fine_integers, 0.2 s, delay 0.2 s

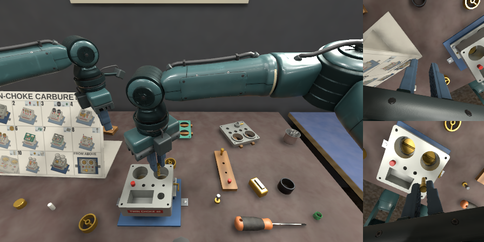R 381 60 186, 0 1 -100, 65 -76 0, 12. L 510 229 212, 0 0 -100, -77 -64 0, 22. Base. Head 0 37. Camera 116 0 520, 80 0 -60, 0 -100 0
38050,6018,18612,-29441,-10816,-109,1175,51019,22909,21243,-28460,13284,-33,2156,0,0,0,-17,6461

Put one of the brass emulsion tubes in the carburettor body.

37050,7666,15799,-29465,-10655,11,878,51018,22869,21248,-28460,13286,-32,2156,-4,1,-1,-15,6462
